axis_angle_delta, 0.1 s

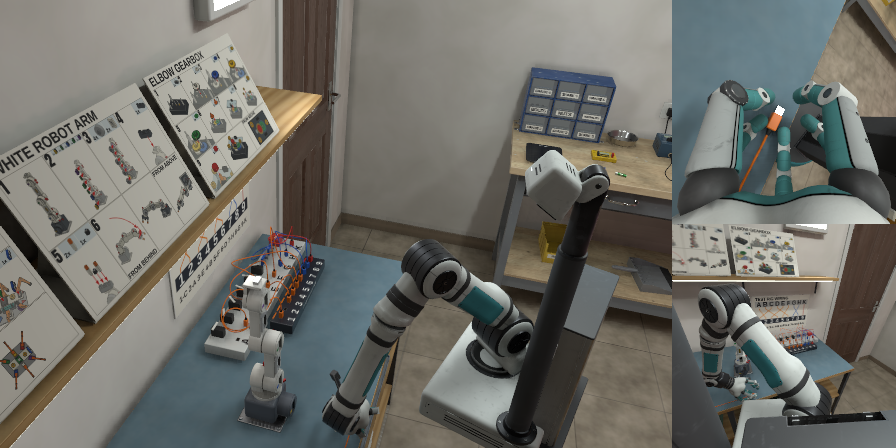R 334 217 35, 20 -66 -73, -98 -5 -22, 45, tips 0 -31 146, 29 -10 146, 18 25 146, -18 25 147, -29 -9 146. Base. Camera -153 1164 1289, 44 -72 -53, -84 -55 5

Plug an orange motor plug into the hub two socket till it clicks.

position: -0.1 0.1 -0.7; rotation: 0.98 0.06 0.19 0.1; gripper: 3.5; thumb: 0.0 0.7 0.0; index: -0.7 0.3 0.0; middle: -0.4 -0.6 0.0; ring: 0.4 -0.6 0.0; little: 0.6 0.1 0.0
base: 0.0 0.0 0.0
